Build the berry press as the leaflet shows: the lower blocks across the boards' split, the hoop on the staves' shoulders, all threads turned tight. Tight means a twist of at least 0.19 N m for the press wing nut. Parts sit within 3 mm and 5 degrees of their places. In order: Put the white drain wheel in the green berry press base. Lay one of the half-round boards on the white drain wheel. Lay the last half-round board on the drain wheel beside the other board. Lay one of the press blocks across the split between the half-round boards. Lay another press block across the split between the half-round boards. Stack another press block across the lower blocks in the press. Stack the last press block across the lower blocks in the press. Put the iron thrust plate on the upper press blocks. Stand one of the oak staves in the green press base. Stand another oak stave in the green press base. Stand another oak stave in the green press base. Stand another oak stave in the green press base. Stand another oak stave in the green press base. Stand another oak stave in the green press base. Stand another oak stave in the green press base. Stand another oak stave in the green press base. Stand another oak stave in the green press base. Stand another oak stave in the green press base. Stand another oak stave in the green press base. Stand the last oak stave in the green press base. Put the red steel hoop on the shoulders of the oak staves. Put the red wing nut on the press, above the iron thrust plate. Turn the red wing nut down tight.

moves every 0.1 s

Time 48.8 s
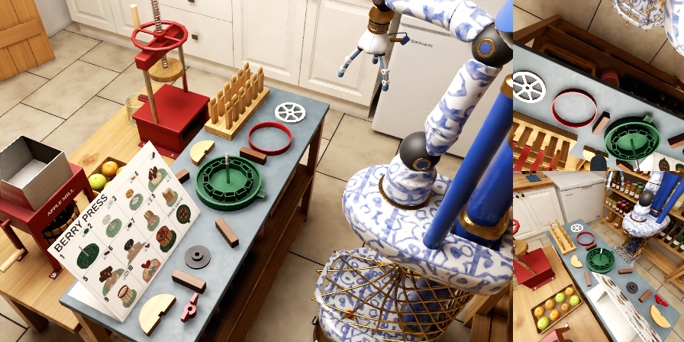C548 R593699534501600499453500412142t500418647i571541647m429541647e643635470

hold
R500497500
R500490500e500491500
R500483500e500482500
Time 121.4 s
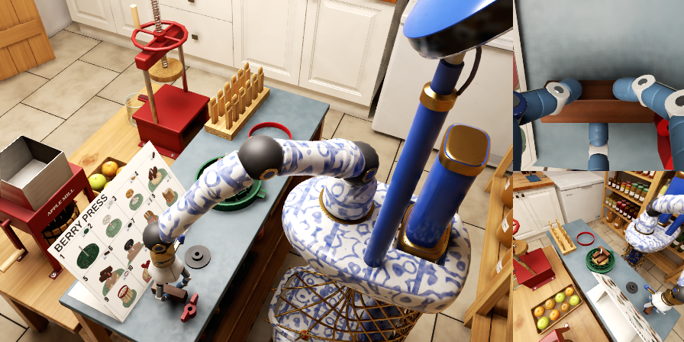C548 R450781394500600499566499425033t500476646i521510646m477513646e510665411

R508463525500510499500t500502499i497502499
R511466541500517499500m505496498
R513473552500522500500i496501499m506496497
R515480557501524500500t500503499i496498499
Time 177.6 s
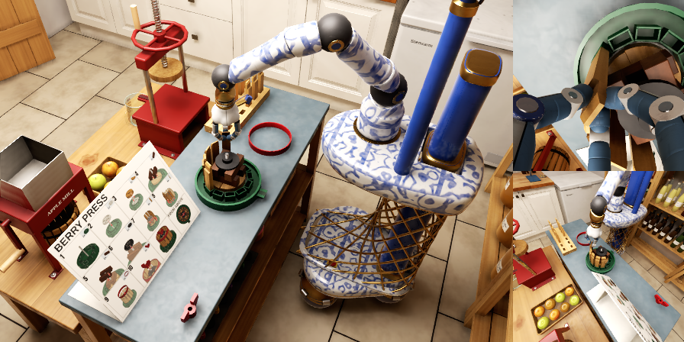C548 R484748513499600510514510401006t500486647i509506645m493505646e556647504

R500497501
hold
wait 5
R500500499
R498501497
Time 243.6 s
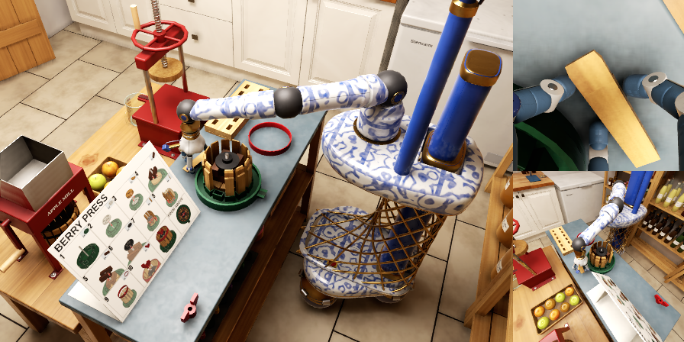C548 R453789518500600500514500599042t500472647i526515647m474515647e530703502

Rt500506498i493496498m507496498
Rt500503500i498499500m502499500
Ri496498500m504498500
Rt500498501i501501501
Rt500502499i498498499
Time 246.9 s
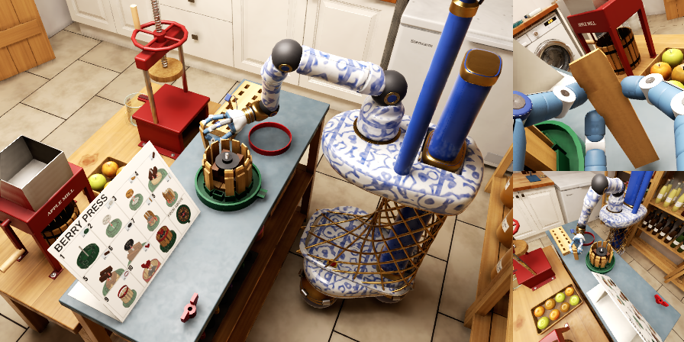C548 R464764534411509455481582553026t500482644i525515647m485505643e530682530

R504508502496501506500e497516518
R502504501498500503500e499507512
hold
R500500500499500500500
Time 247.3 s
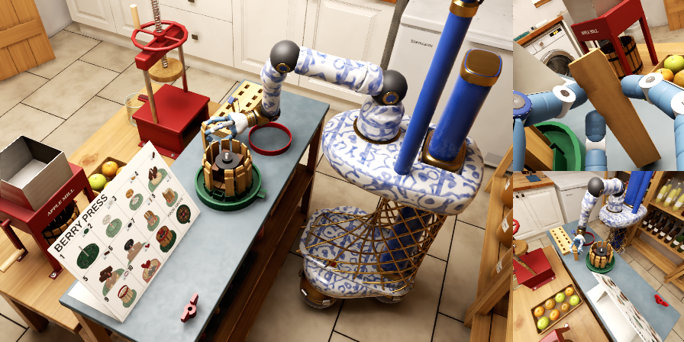C548 R465765534410503456478583551026t500482644i525514647m485505643e529686536

hold
hold
R500500500
R500502500497500500500i483486492m509504497e500504507
R501503500494500500500e501505514
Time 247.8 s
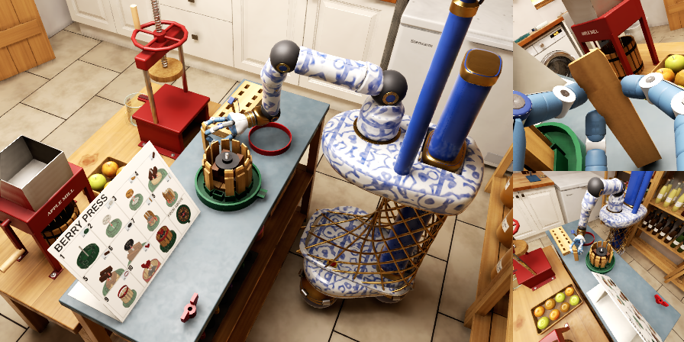C548 R465765534410502456478584549026t500482644i525514647m486505643e529687537

R501504501
R500505500i481490492m507498497e500505507
R500504499e500503505
Re500502502
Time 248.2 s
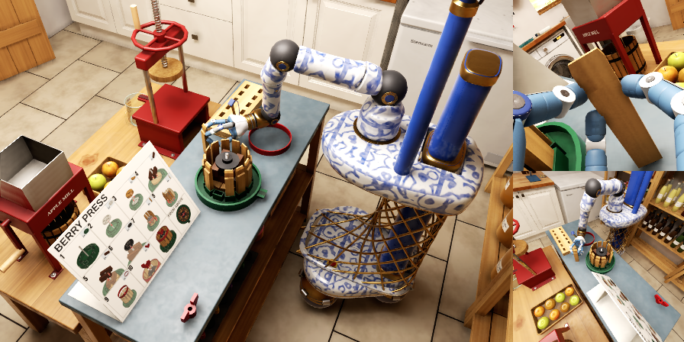C548 R465767534410501456478586546026t500482644i526514647m486505642e529688541

R500500500
hold
hold
Rm506501498
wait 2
Ri482490492m506500498
Rt500503499i491495497m503500499
Rt500499500i500500501m500501500
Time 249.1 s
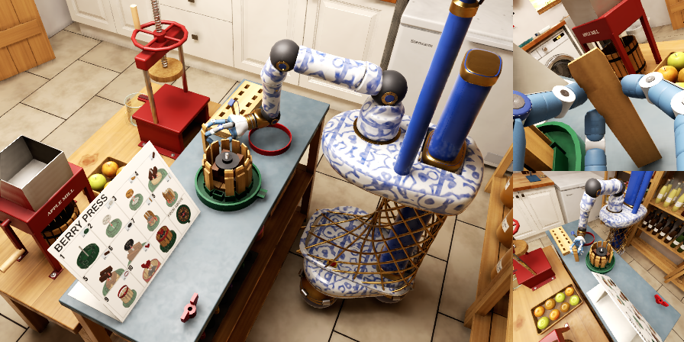C548 R465767534410501456478586546026t500481644i526514647m486504642e529688541

Ri501500500m499501500
Rt500498500i501501500m498501500
Rt500498500i501501499m498501500
Rt500497500i502501499m497502500
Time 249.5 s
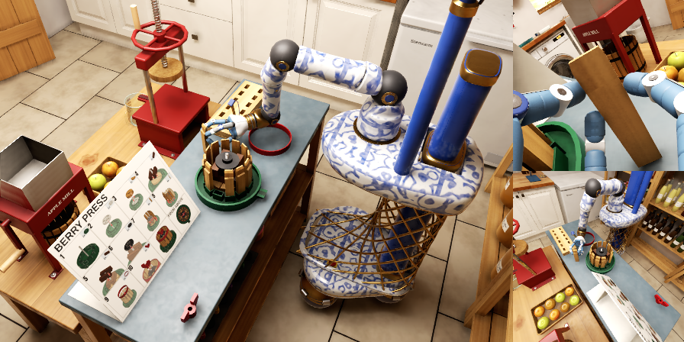C548 R465767534410501456478586546031t500479644i528516647m484505642e529688541

Rt500488501i507504499m489508503
Rt500484502i509506500m484512504
Rt500486502i506504500m486511504
Ri501501500m491508502
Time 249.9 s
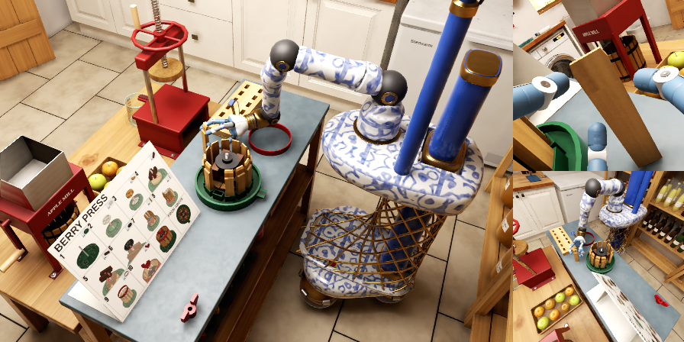C548 R465767534410501456478586546059t500463646i536520647m470516646e529688541

Ri498499500m495504501
Rt500498500
Rt500499500
hold
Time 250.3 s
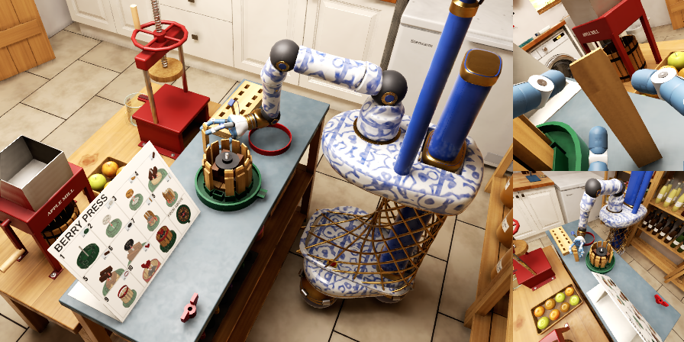C548 R465767534410501456478586546061t500461647i534519647m467519647e529688541

hold
hold
hold
hold
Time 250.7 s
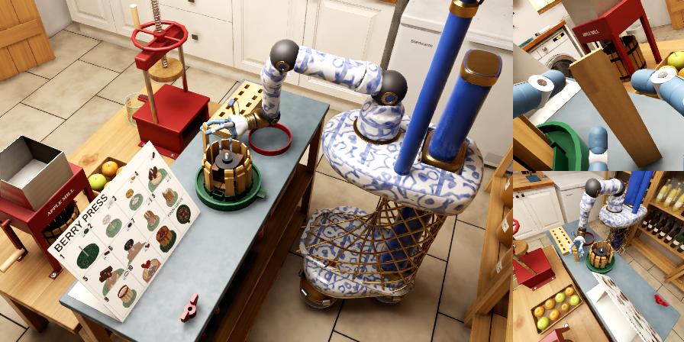C548 R465767534410501456478586546061t500461647i534519647m467519647e529688541

R507500504t500502500i498499500m502499500e502498509
R514500507t500507500i493496500m507496500e505496519
R519499509t500512500i489494500m511494500e505497518
R520498509t500512500i489494500m511494500e505496516
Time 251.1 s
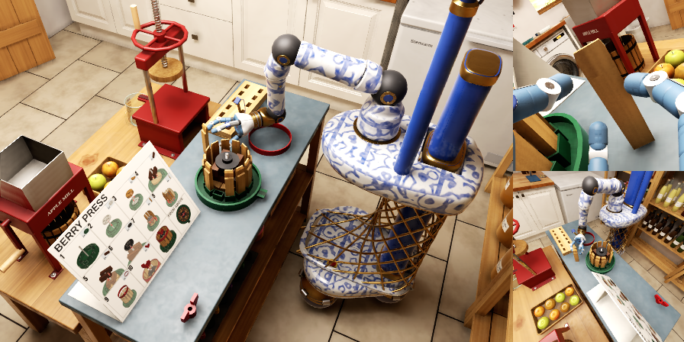C548 R471767537410501456479586546044t500470647i527515647m474515647e531687546

R516493507500500497500t500503500i495498499m504498499e508485514
R510487505501501493500t500507497i490494496m510494496e511472507
R506482503503503485500t500501499i498499499m502499499e515454491
R503479502504505478500t500506499i493496498m507496498
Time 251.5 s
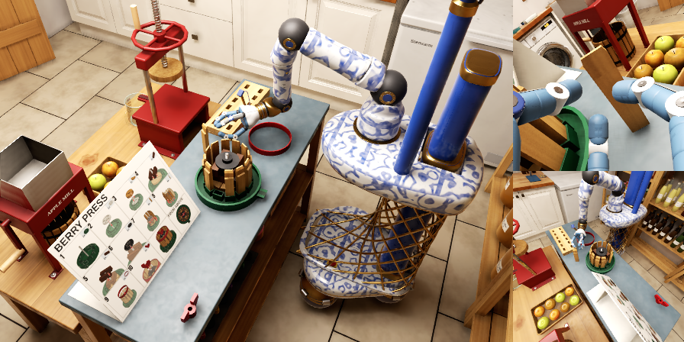C548 R475761539410517460494587549029t500476645i519511645m481511645e535675548

R500477501505506473500t500508498i490494496m510494496
R498477500506507471500t500511496i487492494m513492494
R496477499506507471500t500497501i503502502m497502502
R495480499505507472500t500493503i510506505m490506505
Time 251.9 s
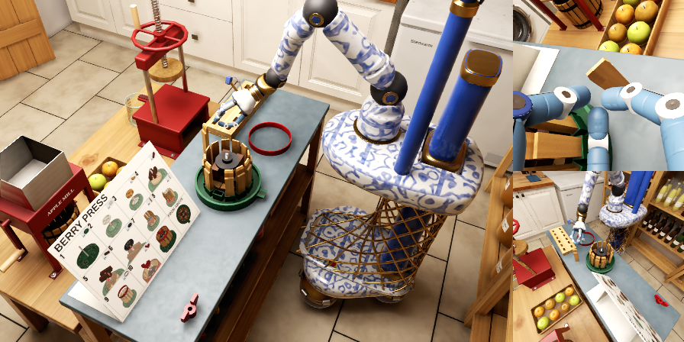C548 R474753539423556470534576555015t500481644i512507643m488507643e551648536

R493483500505506474500
R491485499505506476500
R489487499505506478500
R488489499505506480500
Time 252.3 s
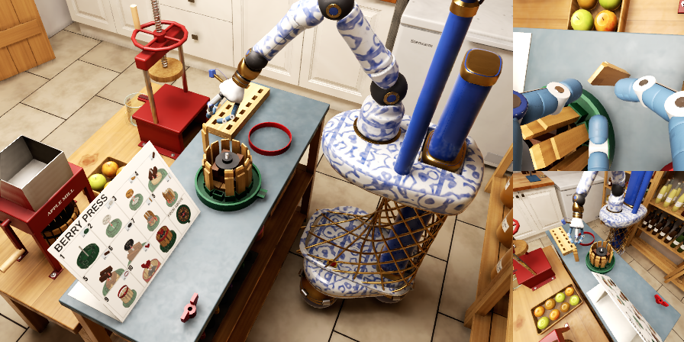C548 R471748538445581480562555556032t500476646i521512647m479512647e560640531

R489494498505505479500
R490498496504505478500
R491501496504506478500
R492503497504505479500
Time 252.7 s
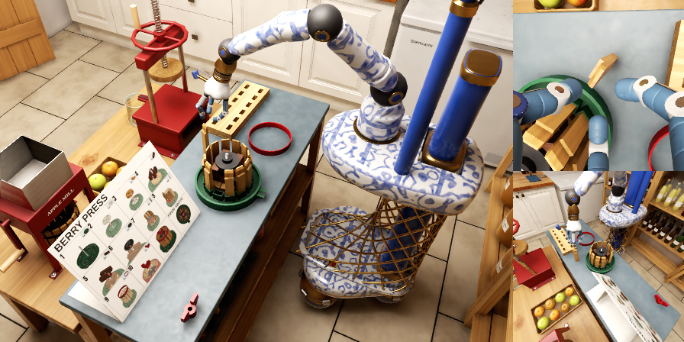C548 R467747537474596490579528554032t500476646i521512647m479512647e552648517

R492505497504504482500
R493507497503504486500
R495508498502503492500
R497507498501501496500
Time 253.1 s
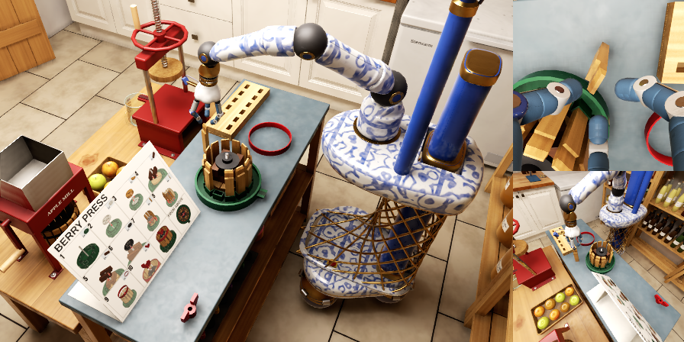C548 R465751536491599495585510551032t500476646i521512647m479512647e543659513

hold
R500501500
hold
hold
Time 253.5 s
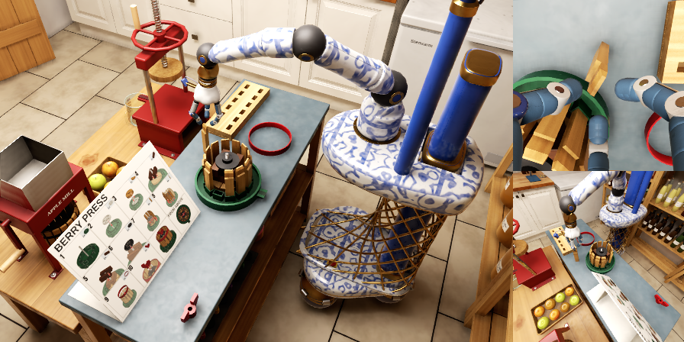C548 R465751536492600495585510551032t500476646i521512647m479512647e542660513

R498512500500498500500t500502500i497498500m503498500
R497523501500497500500t500504500i495497500m505497500
R497523501t500504500
R500517500500499500500t500504500i495497500m505497500
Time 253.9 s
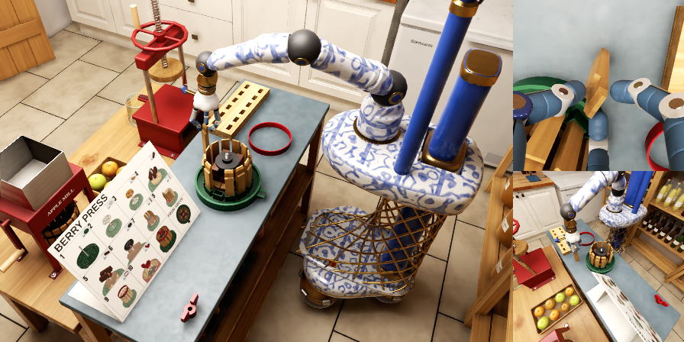C548 R464760536492600495584509554023t500480646i517510647m483510647e539664513

R500508500t500504500i495497500m505497500
Rt500504500i495497500m505497500
R500499500t500504500i495497499m505497499
Rt500504500i495497499m505497499
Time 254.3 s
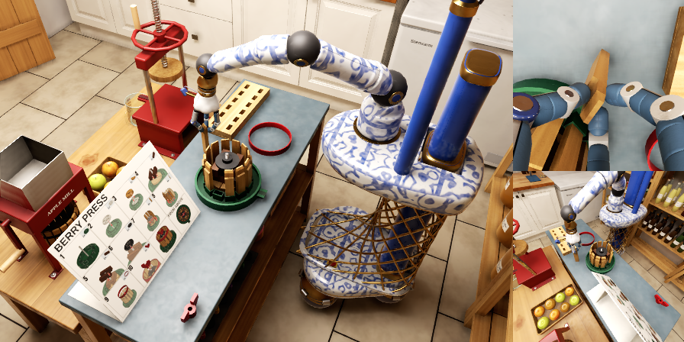C548 R464761536492600495584510554012t500484647i511507647m489507647e539665513

Rt500505500i495497500m505497500
Rt500499500m499500500
Ri495497500m499500500
R500499500t500499499i494496499
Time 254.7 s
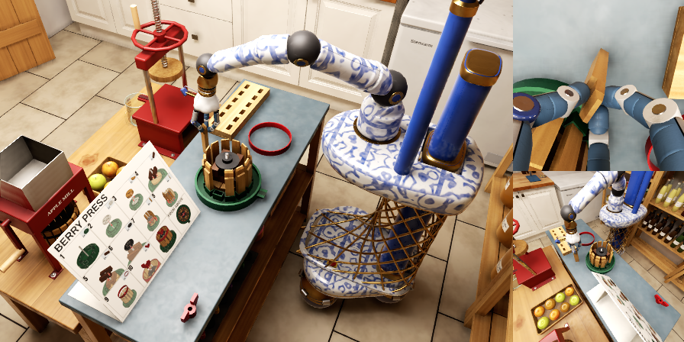C548 R464761536492600495584510554009t500483647i507505648m490506647e539665513

R500496500t500507498i496497497m506496498
R501485500t500511496i494495495m510494495
R501473499t500513495i492494493m512493493
R499463494t500511495i491493493m510493494
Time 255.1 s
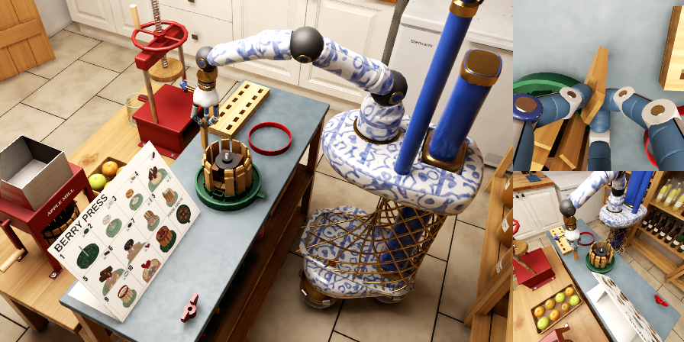C548 R464752536492600495584510554004t500486647i505505646m493505646e540662513

R499456488
R499451481499499500500i492492494m508493495
R499448475499498500500
R500450467500495500500
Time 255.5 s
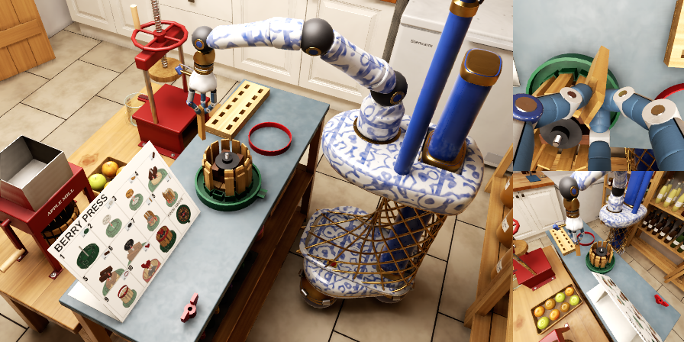C548 R464731526492599494582510556004t500486647i505505646m493505646e546655511

R501455461500491500500e511492487
R503463454500489499500
R506471449500488499500
R508480444500488500500
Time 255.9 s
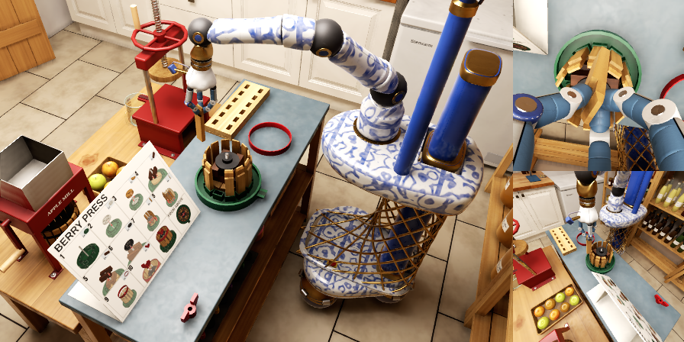C548 R466715505493600493572510569004t500486647i505505646m493505646e551652505

R509488442500487500500i493492495m508492495
R511497441500487500500
R512505443499487500500
R513514450499488500500
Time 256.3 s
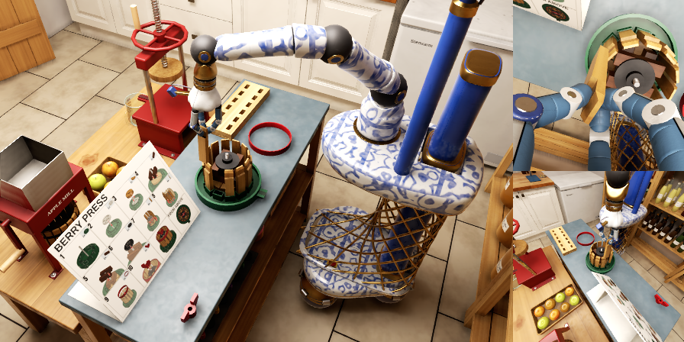C548 R472715480494600492557510582004t500486647i506505646m493505646e556651496

R513524461500489500500
R511536479500489500500
R509545496499490500500
R506548507499491500500
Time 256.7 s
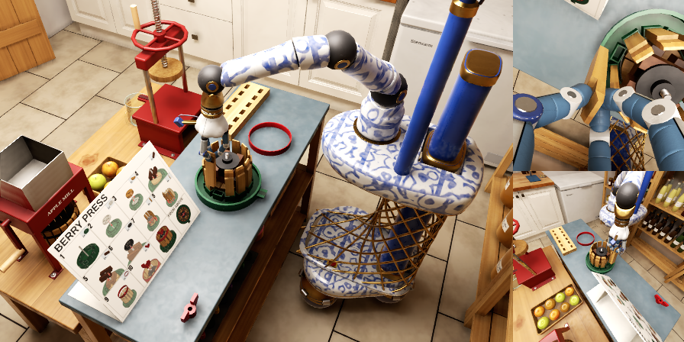C548 R476732473496599491543510590004t500486647i506505646m493505646e558652491

R504546510500492500500
R502536507500494500500
R501524503500496500500i493491495m507492495
R501513501
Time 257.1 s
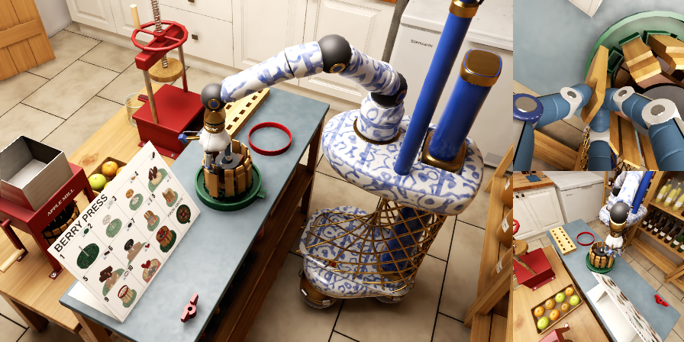C548 R477747475497600491536510593004t500486647i506504646m493505646e555655491

R501507501500499500500
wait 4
Ri494491495m506492495
hold
hold
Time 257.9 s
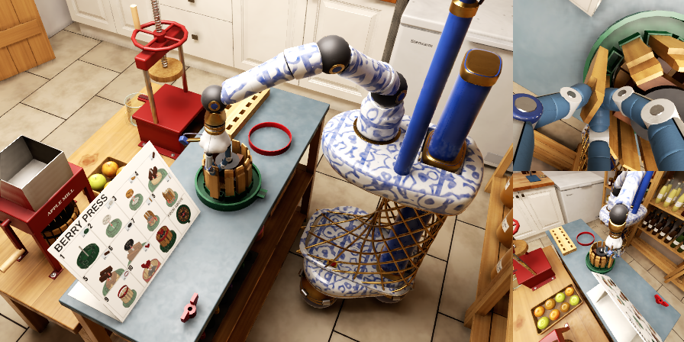C548 R477748475497599491535510593004t500485647i506504646m493505646e555655491

R500499501500501500500
R502499503500504500500
R503498505500506500500
R503498504500505500500e504497497
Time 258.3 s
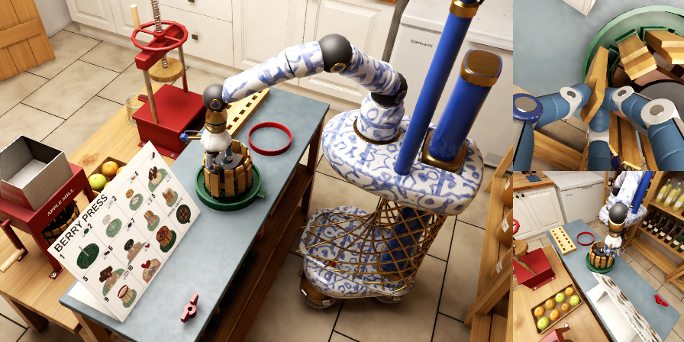C548 R478747477496599491541510591004t500485647i506504646m493505646e555654491

R502499502e503499496
R501500501500501500500
Rt501511495m505492496
hold
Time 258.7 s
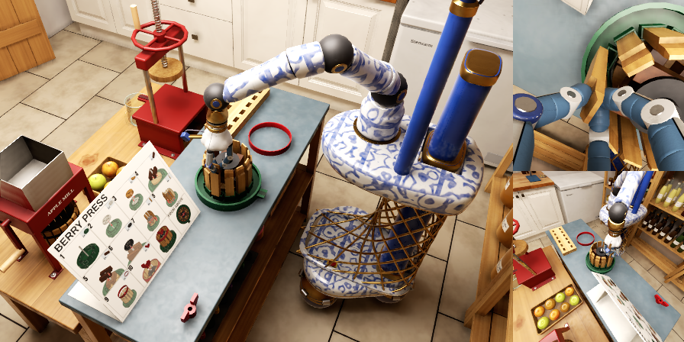C548 R478747477496599491542510590004t500485647i506504646m493505646e556654490

hold
hold
R501500503
R502500505
R503500506
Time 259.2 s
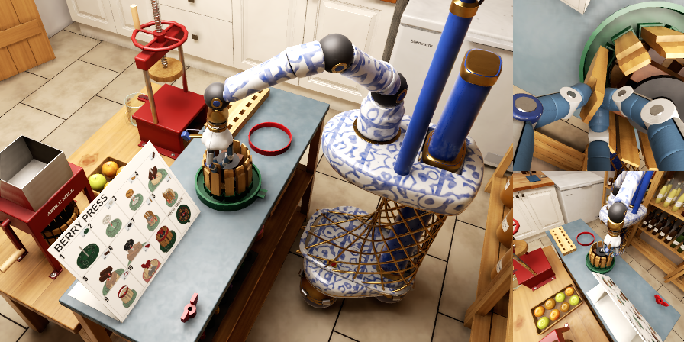C548 R479747478496599491542510590004t500485647i506504646m493504646e556654491

R503500505
R502499505
R502500505
R502502503
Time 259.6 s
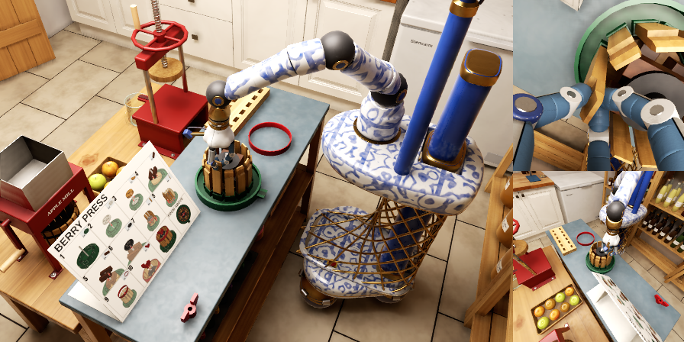C548 R480747481496599491542510590004t500485647i506504646m493504646e557652492

R501504501
R500505500t501512494i495492495m504491495
R500506500
R500505500
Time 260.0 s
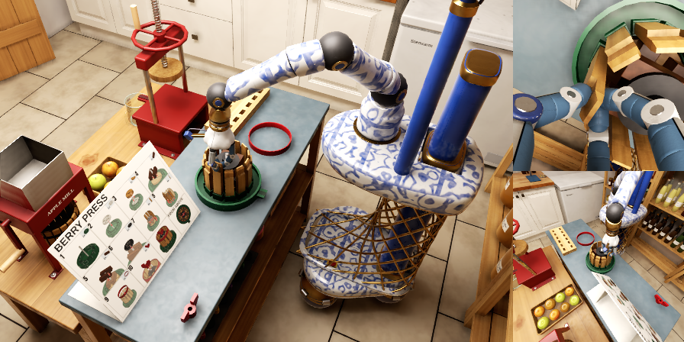C548 R480750481496599491542510590004t500485647i506504646m493504646e556653491

hold
hold
hold
R499506500t501507497i497495498m503495498
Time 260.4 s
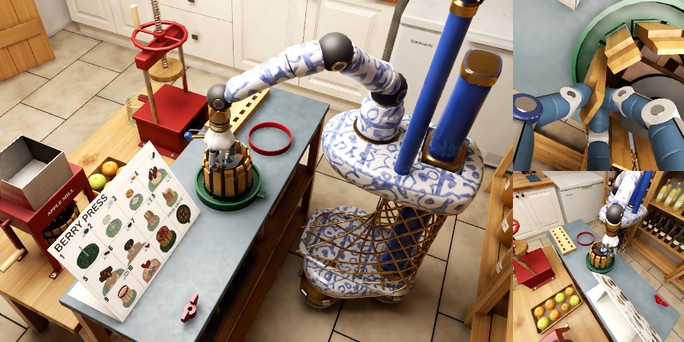C548 R480751481496599491542510590004t500485647i506504646m493504646e556653491

R499512499t500501500i499499500m500499500
R499512499t500499500i501500500m499500500
R500509500t500499500i501501500m499501500
Rt500499499i502501499m498501499
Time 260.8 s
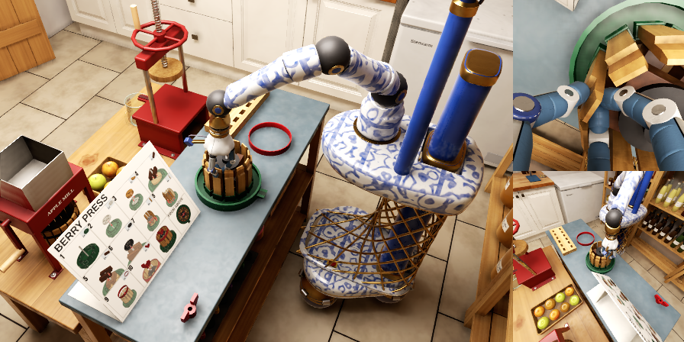C548 R479756480496599491542510590008t500483648i507505647m491506646e554656491

Rt500498499i503501499m497501499
Rt500493499i511505500m491504500
Rm492504501
Rt500497500
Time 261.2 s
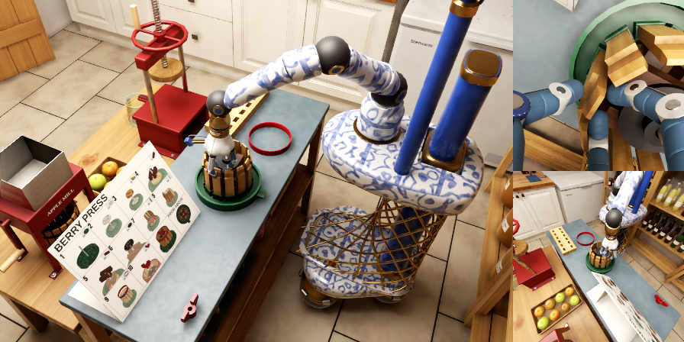C548 R479755481496599491542510590024t500477647i515509646m484509646e554656491

Rt500501500m497502501
R500496500t500499500i505503500m495503500
R500481500t500493500i509505500m491505500
R501466502t500487500i513507500m487508500
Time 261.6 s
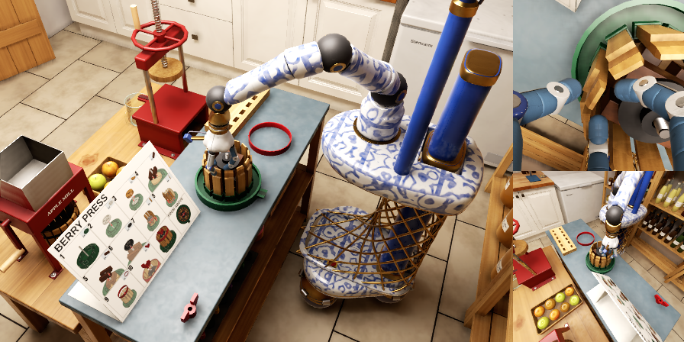C548 R479750481496599491542510590036t500473647i522513646m478513646e555654491

R506461508501498499500t500483500i516509500m484509500
R511464516503496499500t500482500i516509500m483510500
R520478528504492498500t500482500i517510500m483510500
R528494539504487498500t500482500i517510500m484510500
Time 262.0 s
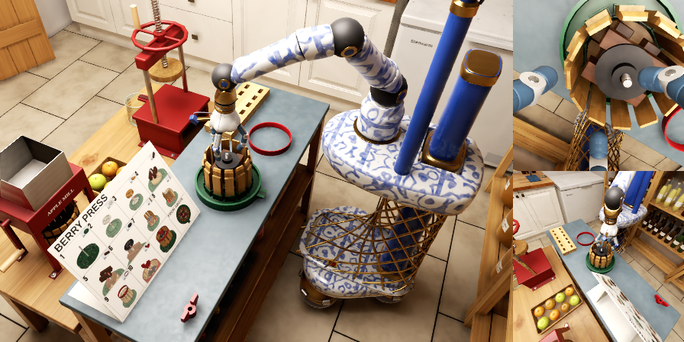C548 R486738490497600494533506594080t500451647i541524647m459524647e562646496

R533505545504484498500t500482500i517510500m484510500
R537510546504483498500t500482500i516509500m484509500
R537513546504482499500t500482500i516509500m483509500
R536515547503482499500t500482500i516509500m483509500
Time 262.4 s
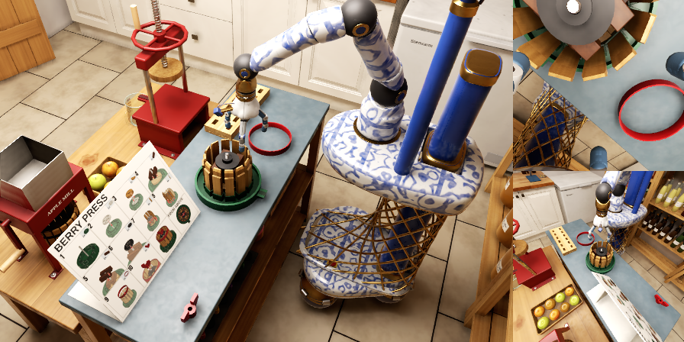C548 R501742511499600499507501600126t500428647i561535647m439535647e570637505

R533518548502484499500t500487500i512507500m487507500
R529521549501486499500
R526524549501492499500m498501500
R523527549e489504514
